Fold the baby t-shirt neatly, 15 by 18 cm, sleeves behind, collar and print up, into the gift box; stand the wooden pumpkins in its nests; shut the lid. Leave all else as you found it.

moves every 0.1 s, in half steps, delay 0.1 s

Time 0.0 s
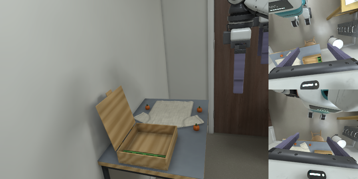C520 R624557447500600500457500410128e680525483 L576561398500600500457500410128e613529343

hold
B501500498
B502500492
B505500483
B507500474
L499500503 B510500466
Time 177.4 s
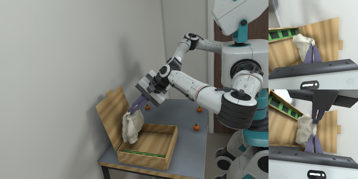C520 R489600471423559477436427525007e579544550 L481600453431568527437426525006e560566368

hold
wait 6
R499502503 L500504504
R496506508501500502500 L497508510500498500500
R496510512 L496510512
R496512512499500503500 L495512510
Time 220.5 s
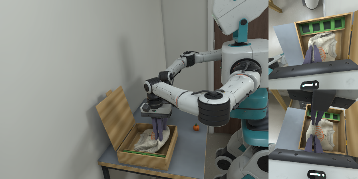C520 R518633460481585451407500536008e575572554 L511634443500600501407500537008e549569377

R494450502498500501500 L494450502
R494446502 L494446502
R493444503 L493444503
R494442502 L493444503
R493442503498500501500 L493442503
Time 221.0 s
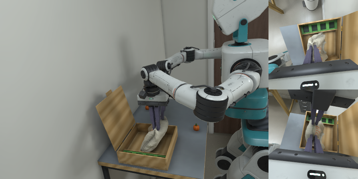C520 R516618461481585450407500536008e575565554 L509620443500600501407500537008e547566379

R494444502 L494442502
R493446503 L494446502e492478512
R494448500 L493450503
R494452502 L495452504
R497452503500502500500 L495454504
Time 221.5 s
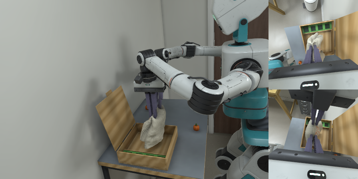C520 R514603462480584450407500536008e575558552 L507604444500600501407500537008e544561382

R498452505500504500500 L496452506500504500500
R500452504500506500500 L496452506500506500500e493474515
R500454506500506500500 L496454508498506501500e497464514
R500456506500508500500 L496456508498508501500e497466514
R501460508500510500500 L495460510500510500500e497470514
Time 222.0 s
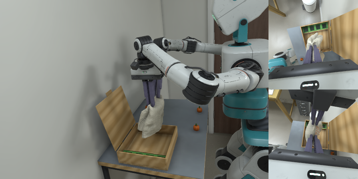C520 R514590463478584451409500540008e577551551 L506591446500600500409500541008e542554387

R501466508500510500500 L496468512500510500500e499472513
R501474508500510500500 L496476512500510500500e499476513
R503482509500510500500 L496482512500510500500e500480511
R503488509498512501500 L496488512500512500500e498484511
R503494509498514501500 L495492515500514500500e498486511
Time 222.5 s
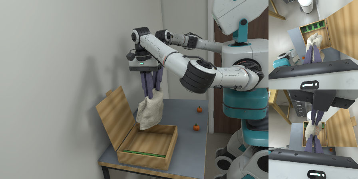C520 R514582465473584453413500549008e579545553 L505584449500600500413500549008e542547390

R504496511499518498500 L494496517500518500500e497482514
R504496511499520498500 L494496519500522500500e497478516
R507496512499524498500 L495496521499524498500e497476520
R509496514499526498500 L496496523499526498500e498474522
R509496512499528496500 L496496525497528499500e496474525
